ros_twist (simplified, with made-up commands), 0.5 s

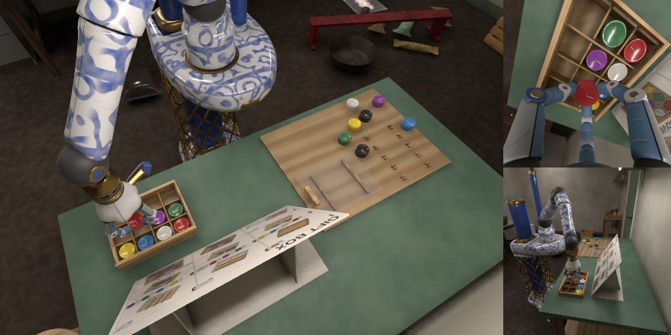R 398 -365 857, 0 -1 -100, 100 0 0, 33, tips 0 -25 146, 21 12 146, -21 11 146. Base. Camera 754 -242 1511, -46 25 -85, 47 88 0

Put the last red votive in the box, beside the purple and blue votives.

twist: {linear: {x: -0.010, y: -0.001, z: -0.028}, angular: {x: 0.01, y: -0.01, z: 0.00}}
gripper: {position: 0.018}
thumb: {thumb_x: 0.000, thumb_y: 0.000, thumb_z: 0.000}
index: {index_x: 0.002, index_y: 0.002, index_z: 0.000}
middle: {middle_x: -0.002, middle_y: 0.000, middle_z: 0.000}
cmd_vel: {linear: {x: 0.000, y: 0.000}, angular: {z: 0.000}}
